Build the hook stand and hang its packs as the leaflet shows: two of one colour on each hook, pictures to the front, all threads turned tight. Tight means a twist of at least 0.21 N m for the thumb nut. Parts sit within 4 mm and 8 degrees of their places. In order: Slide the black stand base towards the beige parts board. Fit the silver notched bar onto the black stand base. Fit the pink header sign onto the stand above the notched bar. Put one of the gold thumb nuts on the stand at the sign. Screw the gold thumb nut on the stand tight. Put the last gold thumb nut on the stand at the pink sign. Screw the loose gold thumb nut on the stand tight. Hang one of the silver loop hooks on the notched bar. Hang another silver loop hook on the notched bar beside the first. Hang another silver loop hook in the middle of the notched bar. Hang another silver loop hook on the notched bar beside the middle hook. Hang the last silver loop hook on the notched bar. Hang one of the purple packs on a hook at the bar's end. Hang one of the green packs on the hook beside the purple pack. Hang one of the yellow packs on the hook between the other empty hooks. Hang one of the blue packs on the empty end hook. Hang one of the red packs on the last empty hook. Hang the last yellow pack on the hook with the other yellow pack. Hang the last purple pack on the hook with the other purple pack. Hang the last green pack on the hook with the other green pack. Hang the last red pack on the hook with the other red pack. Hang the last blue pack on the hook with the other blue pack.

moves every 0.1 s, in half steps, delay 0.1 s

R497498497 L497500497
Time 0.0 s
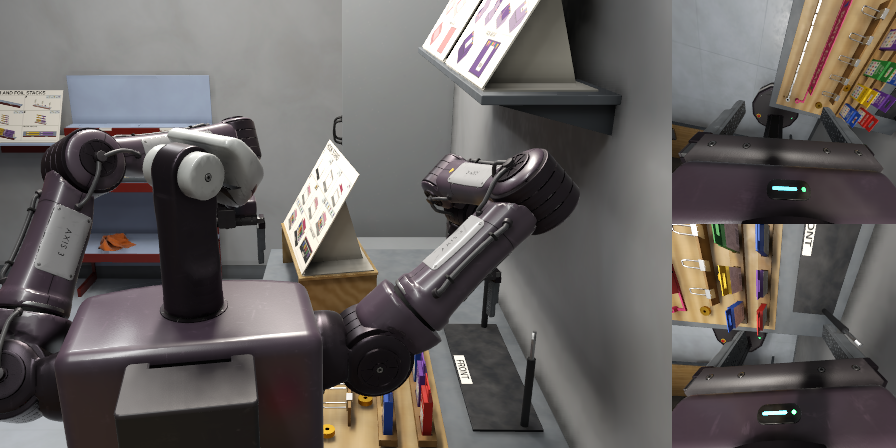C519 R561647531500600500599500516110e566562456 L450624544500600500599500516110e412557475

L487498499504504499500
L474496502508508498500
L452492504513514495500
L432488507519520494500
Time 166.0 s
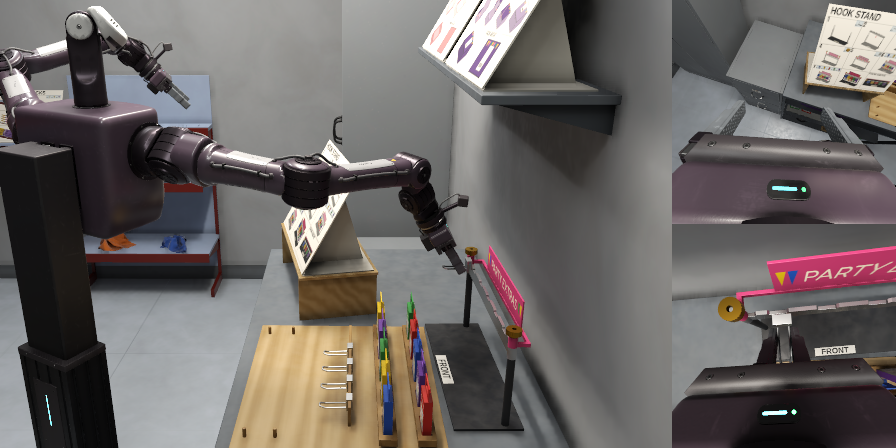C519 R577658613552586499499500400019e486588563 L389581759568572516523500403110e281548703

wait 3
R507504503500498502500
R516510509501498504500
R514510507
R507506503
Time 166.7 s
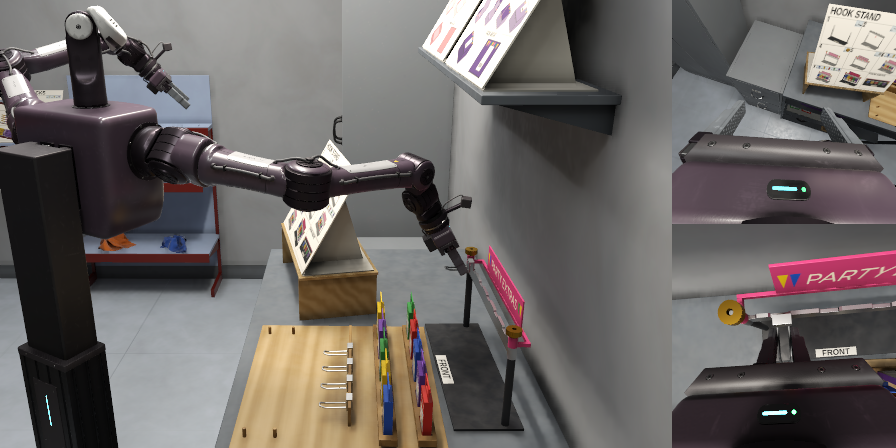C519 R579659614550586500500500400019e487591566 L389580759568572516523500403110e281548703

R504502499
R502500498
R502498498
R500500500
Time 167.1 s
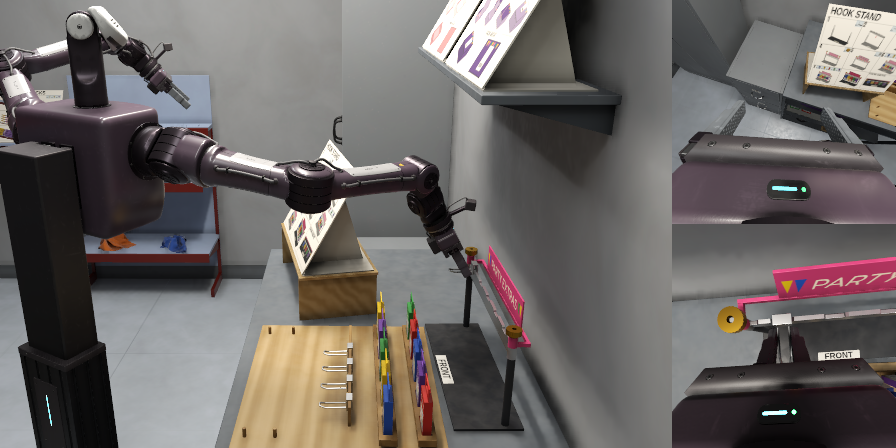C519 R581661614550586500500500400019e488592568 L389581759568572516523500403110e281548703

R500502500
R498506500
R496512499
R495516497500500498500
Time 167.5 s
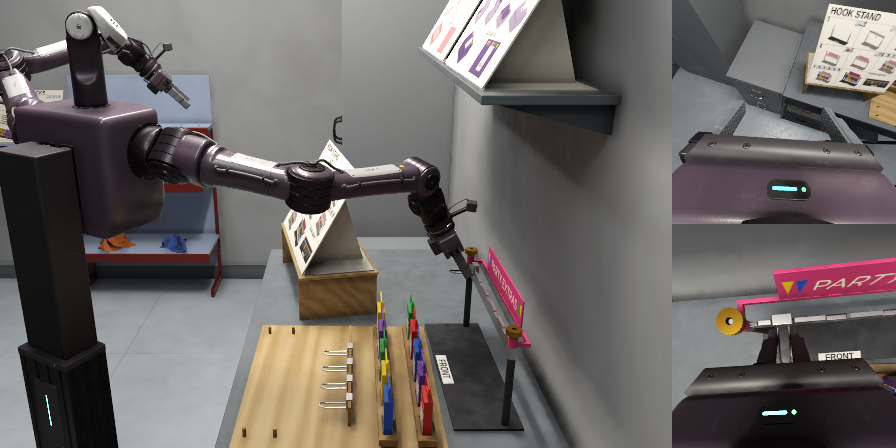C519 R582662615550586500500500400019e488593569 L389581759568572516523500403110e281548703

R496516499
R495514497499500496500
R496508499
hold
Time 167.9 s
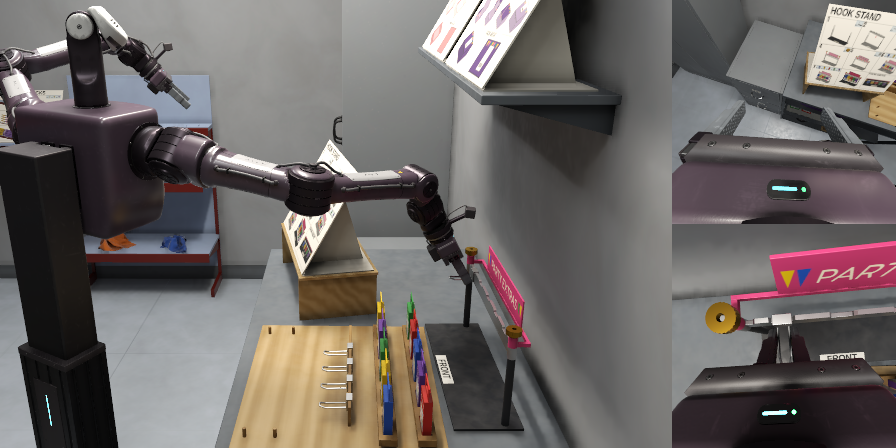C519 R582666615551586500500500400019e487594568 L390581759568572516523500403110e281548703

hold
hold
R496498499500500500510
hold
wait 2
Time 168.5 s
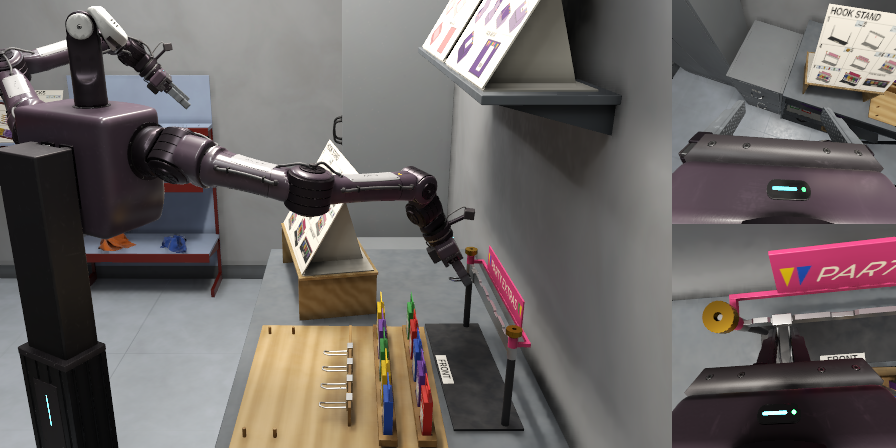C519 R582666615552585500500500400021e487594568 L389581759568572516523500403110e281548703

hold
hold
R492488500
R482470500
R469460497500500500508
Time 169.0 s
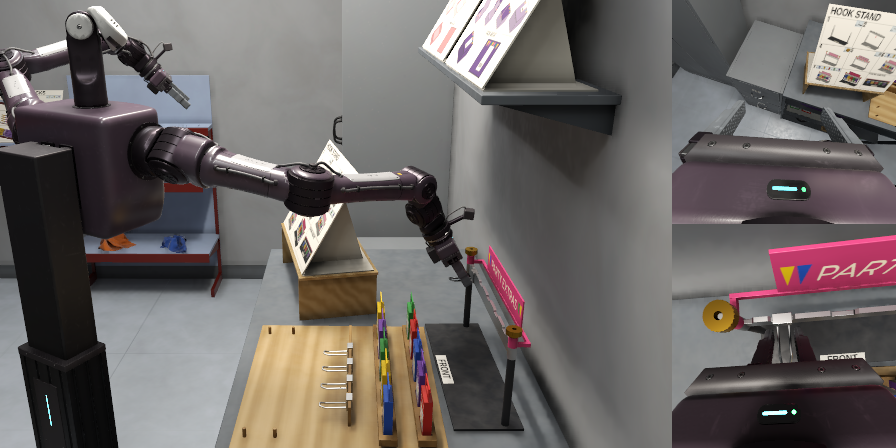C519 R581666615552585500500500400029e487593568 L390581759568572516523500403110e281548703

R456458493
R436466487
R413480478
R399494471
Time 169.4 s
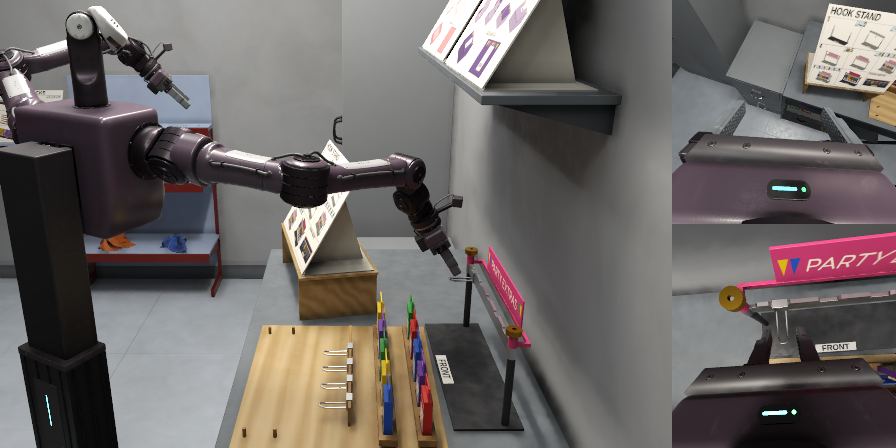C519 R572658613552585500500500400037e485585559 L389581759568572516523500403110e281548703

R393504468502502500500e467430452
R392516466
R396526465
R402536464
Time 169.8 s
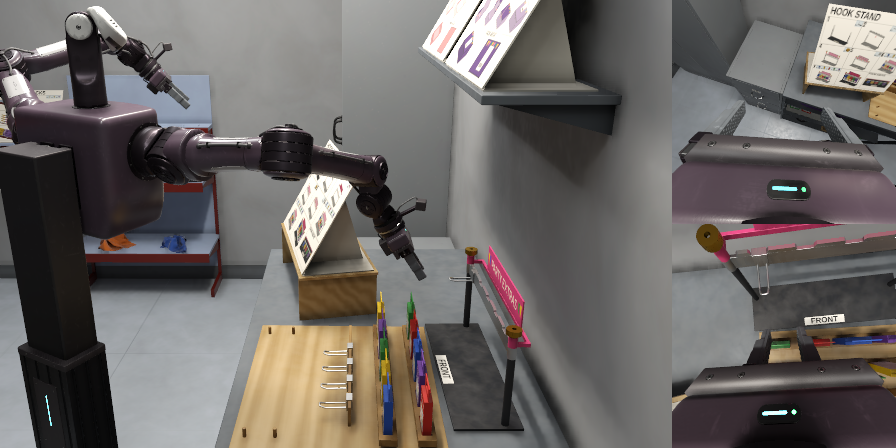C519 R550659606553585500499500400037e477569548 L389581759568572516523500403110e281548703

R406544463
R408548461500502502500
R408548461
R408550463
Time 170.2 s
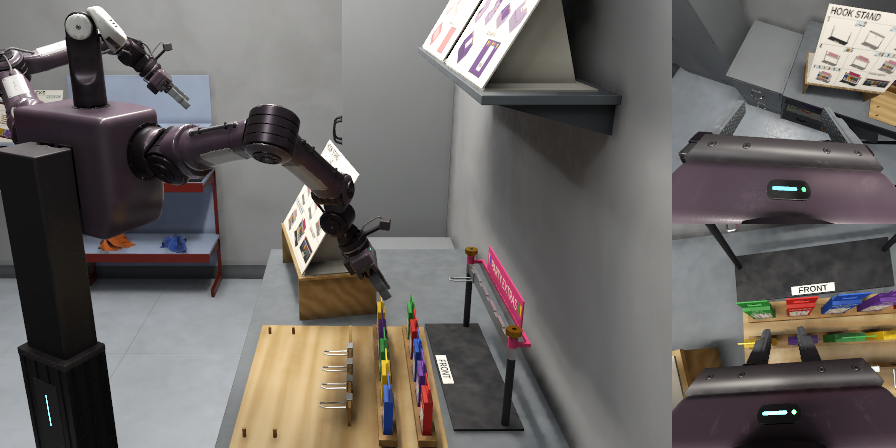C519 R529668598552585499498500400037e472559544 L389581759568572516523500403110e281548704

R412556464
R417558467
R419558468500502500500
R431548472
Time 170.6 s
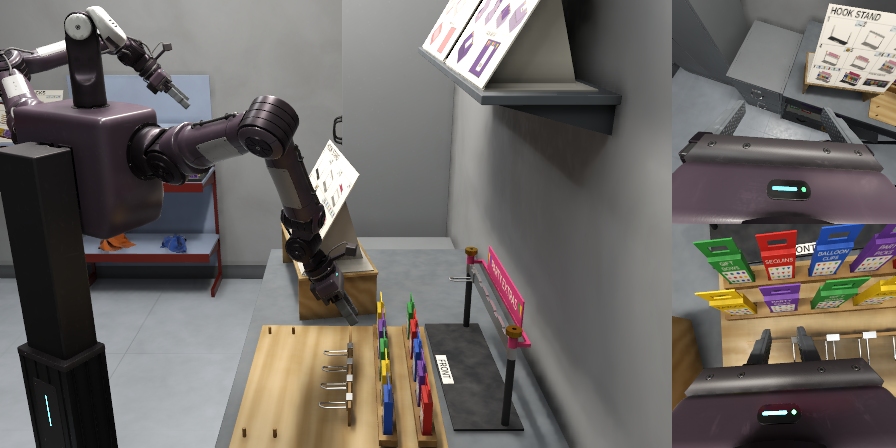C519 R510680590552585499498501400037e471557544 L389581759568572516523500403110e282548704

R449534480
R471520488
R487506495
hold
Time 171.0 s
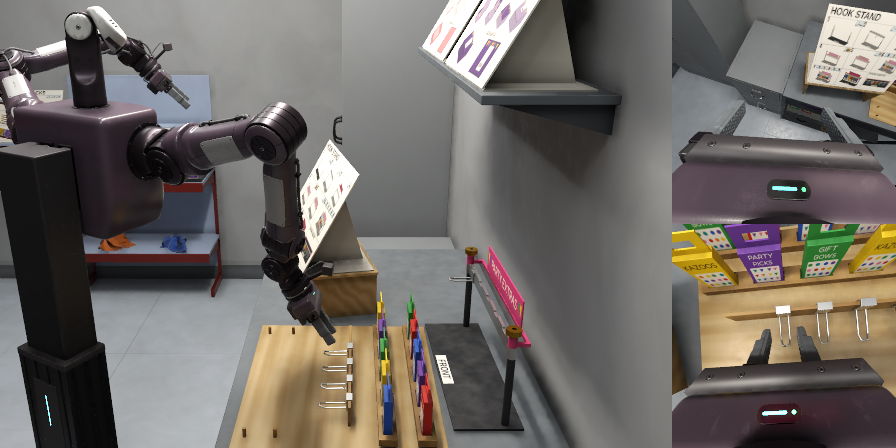C519 R499689585552585499497500400037e474561546 L389581759568572516523500403110e282548704

hold
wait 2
R500500498
R500502500
hold
